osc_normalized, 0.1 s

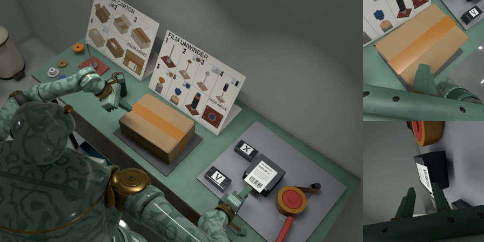R 241 -589 118, 81 -50 -31, -27 16 -95, 34. L 453 -82 200, 12 -58 -81, -98 -20 0, 0. Base. Camera -283 -457 1312, 54 12 -83, 22 -97 1

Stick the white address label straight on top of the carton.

[0.008, -0.003, -0.015, 0.000, 0.000, 0.000, 0.38, 0.000, 0.000, 0.000, 0.000, 0.000, 0.000, 1.00, 0.000, 0.000, 0.000]
